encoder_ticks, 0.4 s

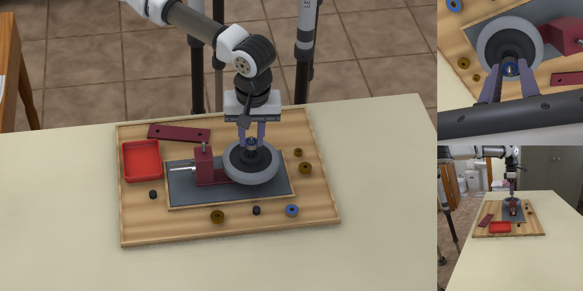R joints 40 107 -89 103 -74 87 50, 722 111 133, 0 0 -100, 22 -98 0, 25. Torso joints 603. Base. Camera 1763 281 1227, -67 -15 -73, -21 98 -1
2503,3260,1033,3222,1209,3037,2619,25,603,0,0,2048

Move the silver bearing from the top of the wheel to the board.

2504,3233,1069,3219,1188,3075,2201,0,603,0,0,2048
